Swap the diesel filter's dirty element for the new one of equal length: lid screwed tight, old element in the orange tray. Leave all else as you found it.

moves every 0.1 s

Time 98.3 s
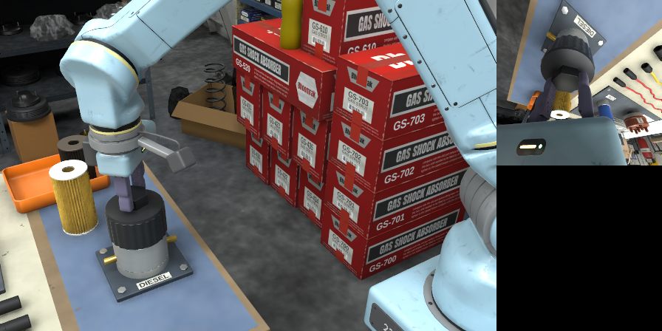C531 R458600391500600500469500405035e527505381

R493502503500559500500
R493502505499560500500
R495502506499560500500e493505489
R496502507500561500500e494505489
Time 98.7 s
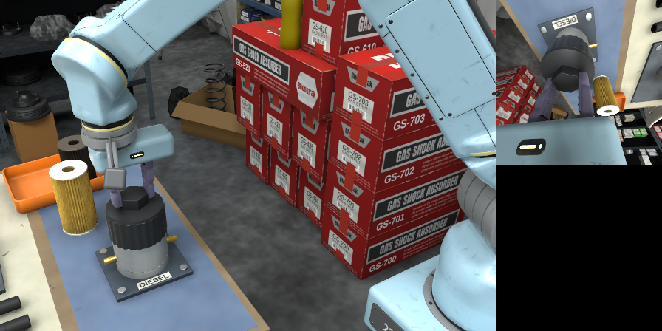C531 R455600394500600500407501464035e524507375

R498502507500560500500
R500502508500560500500
R502502507500560500500
R503503507500559500500
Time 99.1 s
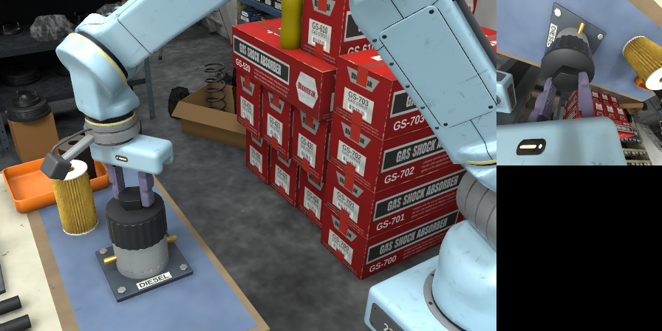C531 R456600398500600500413500550035e521510369

R505503506500560500500
R506503505500559500500
R506503503500554500500
R506503501500547500500
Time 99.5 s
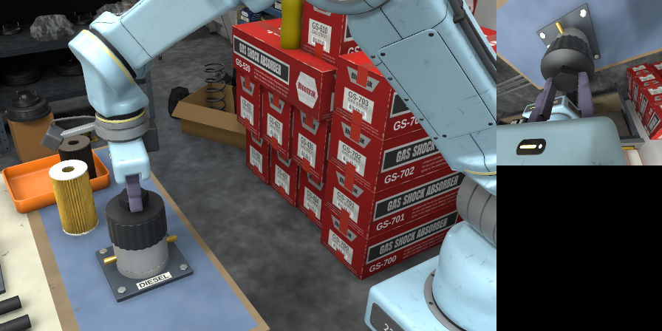C531 R458600400500600500469500595035e520512361

R505503500500540500500
R504503499500532500500
R503503499500524500500
R502503499500519500500
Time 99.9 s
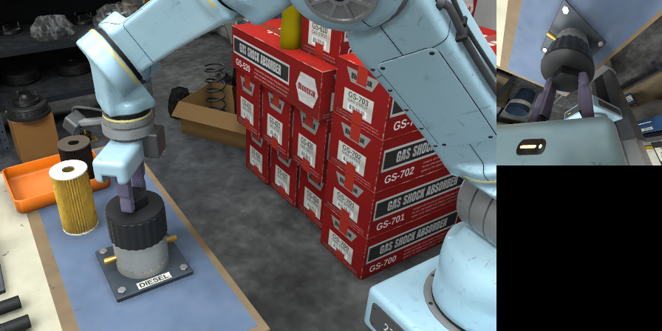C531 R460600400500600500518500598035e519514355

R501503499500515500500
R501503499500512500500
R500503499500508500500
R500503499500505500500
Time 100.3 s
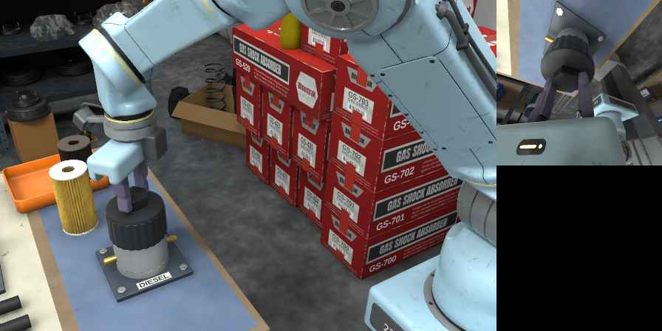C531 R461600399500600500535500594035e519515353

R499503499500503500500
R499503499500503500500
R499503500500503500500
R499503500500503500500
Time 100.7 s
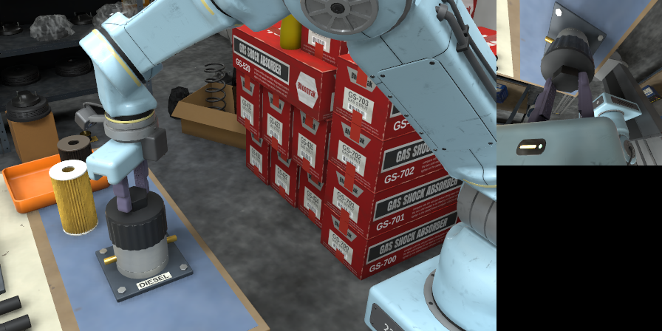C531 R461600399500600500537500593035e519515353

R500503499500504500500
R500503499500504500500
R500500500500500500500
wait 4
R500500500500499500537
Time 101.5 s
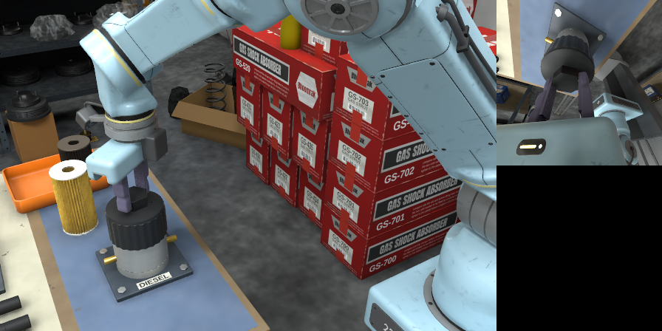C531 R461600399500600500538500592035e519515352

R500499500
R501492503
R502483504499498500500
R507469502499485500500
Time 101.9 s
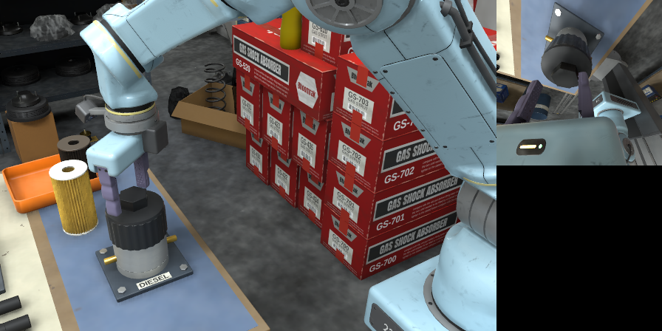C531 R462597400500600500537500593067e521513353

R512459498500471500500
R515457496500467500500
R513462495500470500500
R509473497500477499500
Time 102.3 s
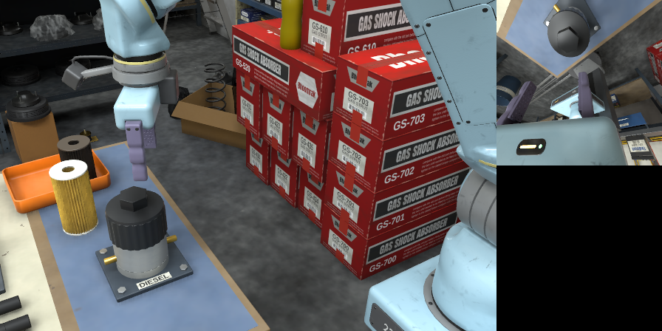C531 R467580399500600500494500600072e534502359

R506484498500484499500
R502494499500492500500
R500498499500497500500
hold
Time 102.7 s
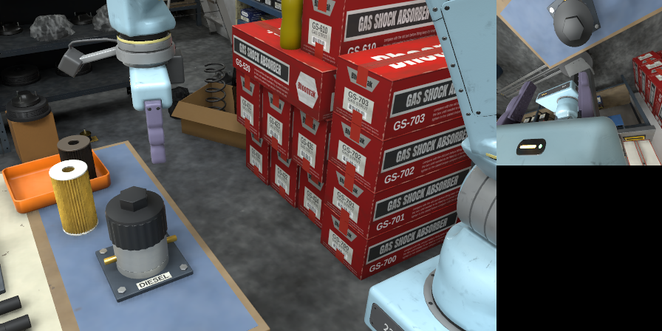C531 R469575398500600500479500598072e538500361

hold
hold
hold
hold
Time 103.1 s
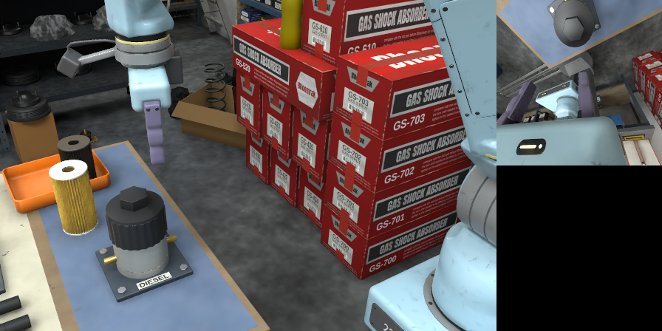C531 R468575398500600500479500598072e537500361

hold
hold
hold
hold
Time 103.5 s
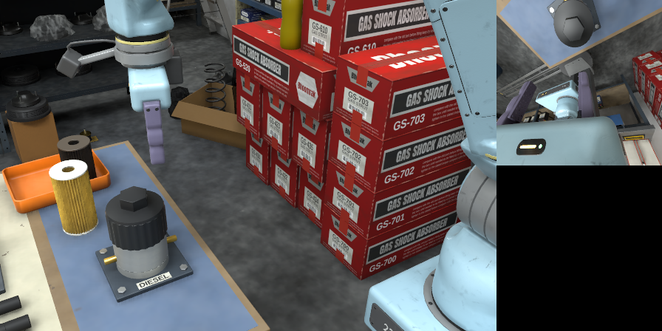C531 R468575398500600500479500598072e537500361

done
